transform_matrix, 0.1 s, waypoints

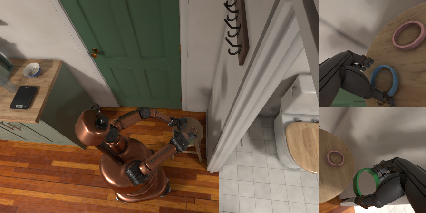R 525 -117 631, 1 0 -100, 98 -18 1, 59, tips 13 5 105, 17 77 105, 3 77 105, -11 72 102. L 602 61 478, 0 -2 -100, -100 0 0, 80, tips 13 7 104, 18 -86 105, 3 -86 105, -11 -86 102. Camera 96 -536 2317, 22 43 -88, 78 -62 -10
right matrix: 0.178 0.984 0.008 0.525 0.984 -0.178 0.001 -0.117 0.002 0.008 -1.000 0.631; gripper: 0.059; thumb: 0.013 0.005 0.105; index: 0.017 0.077 0.105; middle: 0.003 0.077 0.105; ring: -0.011 0.072 0.102
left matrix: 0.001 -1.000 0.002 0.602 -1.000 -0.001 -0.020 0.061 0.020 -0.002 -1.000 0.478; gripper: 0.080; thumb: 0.013 0.007 0.104; index: 0.018 -0.086 0.105; middle: 0.003 -0.086 0.105; ring: -0.011 -0.086 0.102

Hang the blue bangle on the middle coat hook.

right matrix: 0.173 0.985 0.011 0.525 0.985 -0.173 -0.003 -0.117 -0.001 0.011 -1.000 0.631; gripper: 0.045; thumb: 0.013 0.024 0.103; index: 0.018 0.067 0.106; middle: 0.003 0.070 0.105; ring: -0.010 0.070 0.102
left matrix: -0.008 -1.000 0.002 0.602 -1.000 0.008 -0.016 0.061 0.016 -0.002 -1.000 0.466; gripper: 0.079; thumb: 0.013 0.004 0.104; index: 0.018 -0.084 0.105; middle: 0.003 -0.083 0.105; ring: -0.011 -0.084 0.102
